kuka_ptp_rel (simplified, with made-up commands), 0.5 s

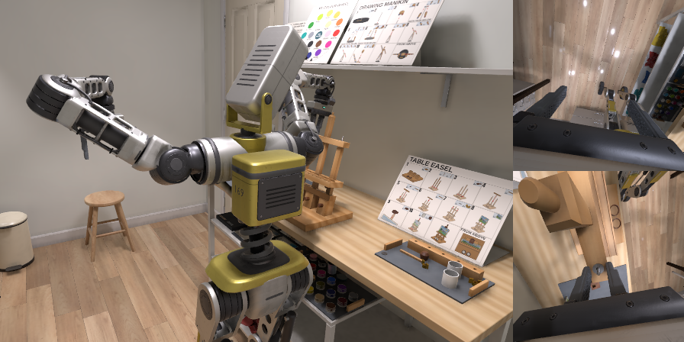R joints 134 11 105 72 -135 -97 -74, 350 -527 342, -1 22 -98, 0 98 22, 28. L joints -20 126 35 105 125 -90 32, 382 315 329, 0 0 -100, 0 -100 0, 110. Torso joints 466. Base. Camera -783 502 612, 80 -52 -29, -54 -84 3

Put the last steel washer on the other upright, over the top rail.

R: PTP_REL {A1 6.70, A2 -2.37, A3 -4.66, A4 -1.13, A5 2.48, A6 0.94, A7 9.36}
R: GRIP(31.5)
L: PTP_REL {A1 0.09, A2 -0.04, A3 0.00, A4 -0.03, A5 0.02, A6 -0.09, A7 -0.03}
